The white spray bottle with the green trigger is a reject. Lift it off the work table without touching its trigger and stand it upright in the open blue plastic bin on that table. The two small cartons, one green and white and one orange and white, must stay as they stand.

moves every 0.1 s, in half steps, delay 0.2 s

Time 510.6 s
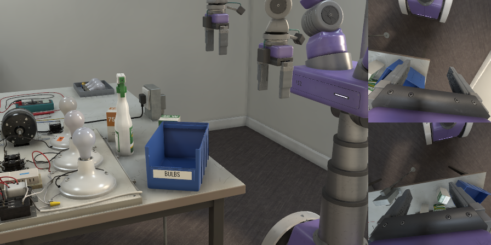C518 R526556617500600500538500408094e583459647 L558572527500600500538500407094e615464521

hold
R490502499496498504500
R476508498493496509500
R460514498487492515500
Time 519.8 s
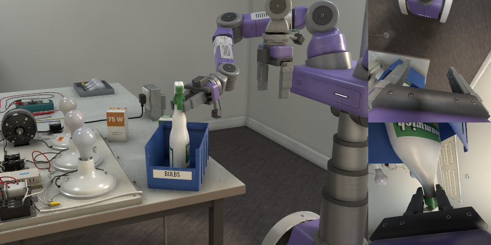C518 R493583533434522428574500433032e540537642 L558572527500600500538500407094e614463521

hold
R500502500500500500538
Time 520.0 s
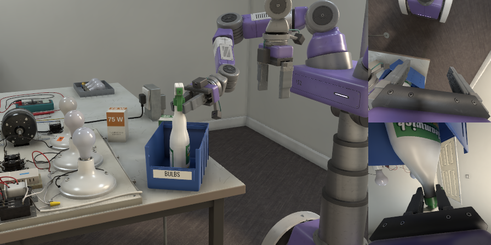C518 R493583533434522428574499433032e540538642 L558572527500600500538500407094e614463521

hold
hold
hold
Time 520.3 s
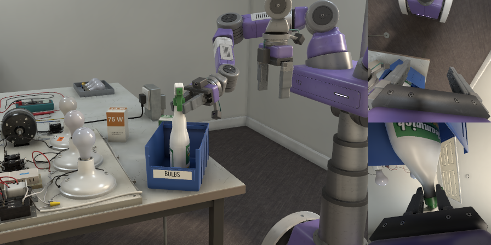C518 R493583533434522428574499432032e540537642 L558572527500600500538500407094e614463521

hold
hold
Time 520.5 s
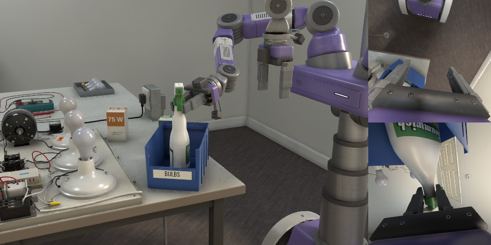C518 R493583533434522428574499432039e540538642 L558572527500600500538500407094e614463521

hold
hold
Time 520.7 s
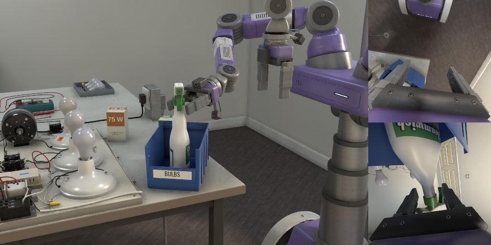C518 R493583533434522428574499433068e540538642 L558572527500600500538500407094e614463521

hold
hold
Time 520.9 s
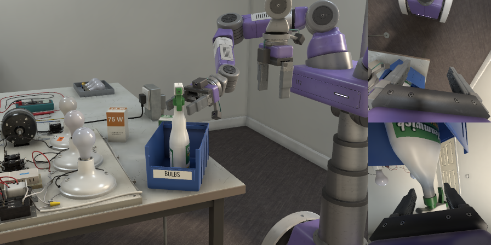C518 R493583533434522428574499433070e540538642 L559572527500600500538500407094e614463521

R502500502
R507502507
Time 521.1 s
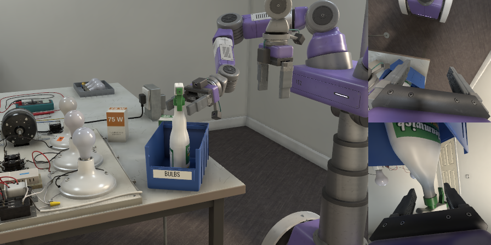C518 R493583533434522428574499433070e540538642 L558572527500600500538500407094e614463521

R514502515
R525504528
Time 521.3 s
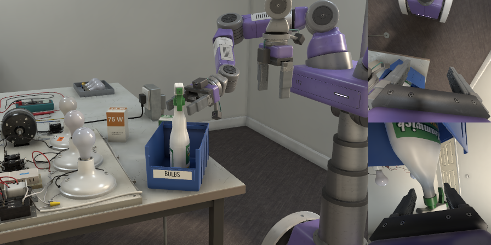C518 R493584533434522428574499433070e540538642 L558572527500600500538500407094e614463521

R534504539500500500524
R545502550
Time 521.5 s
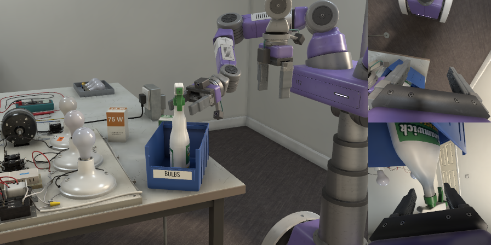C518 R495584535434522428574499433070e541538644 L558572527500600500538500407094e614463521

R552500559e516500555
R557492563e518492562
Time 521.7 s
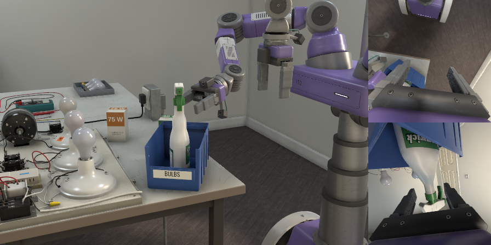C518 R499584540434522428574499432070e541537648 L558572527500600500538500407094e614463521

R554482559e520484558
R547470550e519474548
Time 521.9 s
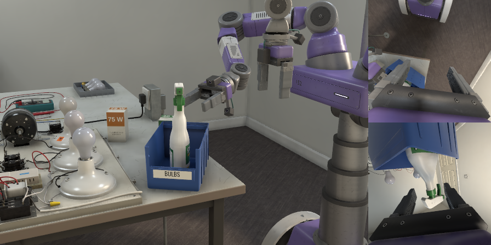C518 R505584547434522428574499432076e543537654 L559572527500600500538500407094e614464521

R536464539
R523470526
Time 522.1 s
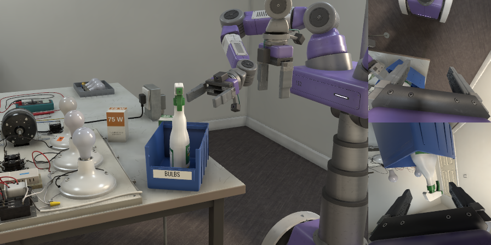C518 R511582553434522428574499433094e545535660 L558572527500600500538500407094e615464521

R514478515
R507488507
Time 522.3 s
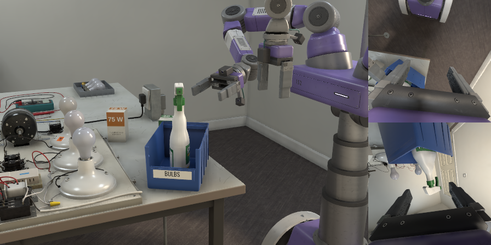C518 R515578557434522428574499433094e547532665 L559572527500600500538500407094e614463521

R502496502
hold
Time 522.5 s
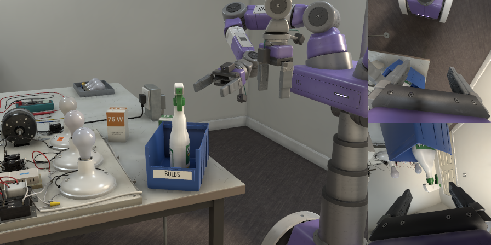C518 R516576558434522428574499433094e548529667 L559572527500600500538500407094e614463521

hold
hold
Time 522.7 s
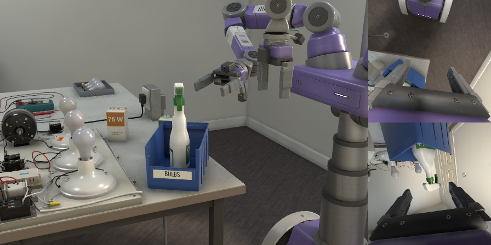C518 R516576558434522428574499433094e548529667 L559572527500600500538500407094e614463521

hold
hold
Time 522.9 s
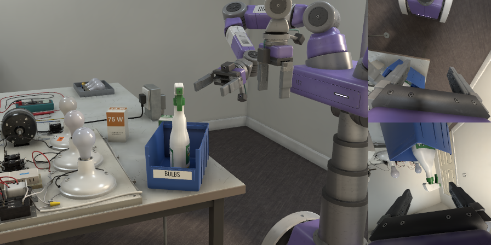C518 R516576558434522428574499433094e548529667 L558572527500600500538500407094e614463521

hold
hold
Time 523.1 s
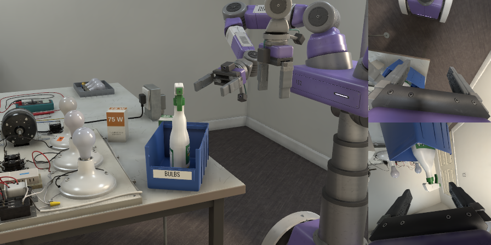C518 R516576558434522428574499433094e548529667 L558572527500600500538500407094e614463521

hold
hold
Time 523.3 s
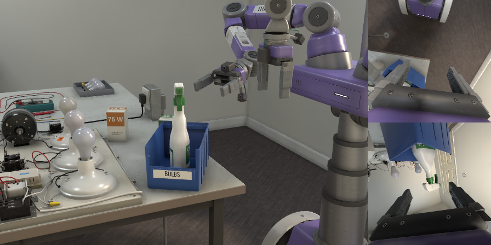C518 R516576558434522428574499433094e548529667 L558572527500600500538500407094e614463521

done
